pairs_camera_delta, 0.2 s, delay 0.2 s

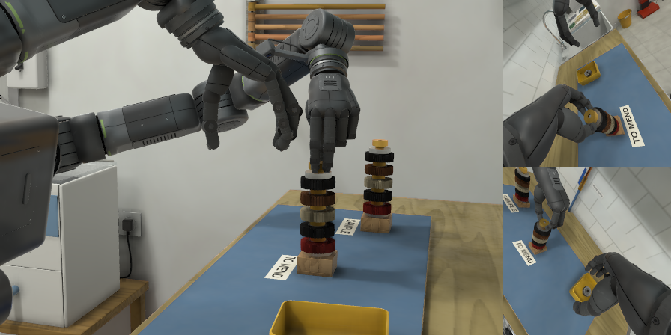R -6 -36 833, -1 98 17, 99 -1 14, 67, tips 15 5 124, 21 87 125, 4 88 125, -12 88 122, -27 90 109. L 106 -10 1042, -2 98 18, 1 -17 98, 22, tips 15 -28 124, 23 -66 126, 6 -63 126, -10 -43 56, -22 -42 51. Camera 1233, 1 -98 -18

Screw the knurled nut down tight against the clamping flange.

R: position x=-1 y=-1 z=+1 grip=-1 thumb thumb_x=+0 thumb_y=+0 thumb_z=+0 index index_x=+0 index_y=+1 index_z=+0 middle middle_x=+0 middle_y=+0 middle_z=+0 ring ring_x=+0 ring_y=+0 ring_z=+0 little little_x=+0 little_y=+0 little_z=+0 | L: position x=-1 y=-2 z=+0 rotation rx=+1.3 ry=-44.4 rz=-8.1 grip=+11 thumb thumb_x=+0 thumb_y=+6 thumb_z=+0 index index_x=+0 index_y=-7 index_z=+0 middle middle_x=+0 middle_y=-9 middle_z=+0 ring ring_x=+0 ring_y=+1 ring_z=+2 little little_x=+0 little_y=+1 little_z=+1
